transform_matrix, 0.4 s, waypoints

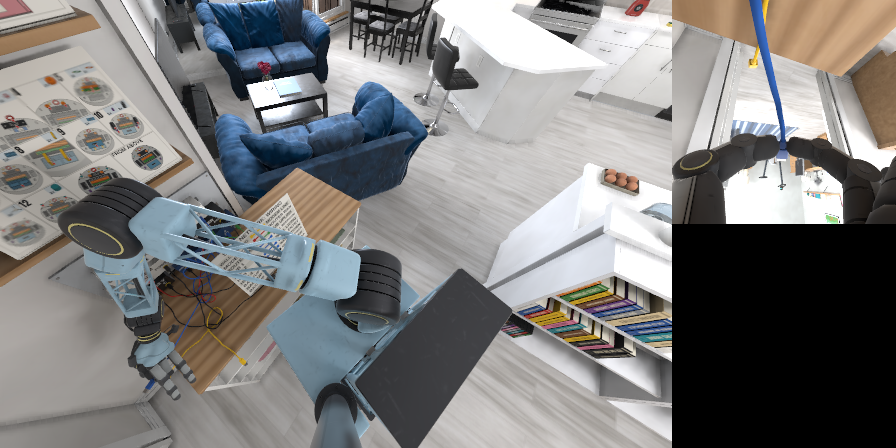R 383 656 947, -43 51 -74, -82 -56 8, 7, tips 0 -17 159, 30 126 155, 0 13 161, -30 126 155. Base. Camera -7 158 1899, 41 -35 -84, -65 -76 0
matrix: 0.374 -0.822 -0.430 0.383 -0.646 -0.564 0.515 0.656 -0.665 0.085 -0.742 0.947; gripper: 0.007; thumb: 0.000 -0.017 0.159; index: 0.030 0.126 0.155; middle: 0.000 0.013 0.161; ring: -0.030 0.126 0.155
base: 0.000 0.000 0.000

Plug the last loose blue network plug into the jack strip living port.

matrix: 0.365 -0.832 -0.418 0.386 -0.654 -0.549 0.520 0.655 -0.662 0.084 -0.744 0.952; gripper: 0.000; thumb: 0.000 -0.008 0.154; index: 0.030 0.126 0.156; middle: 0.000 -0.001 0.153; ring: -0.030 0.125 0.156
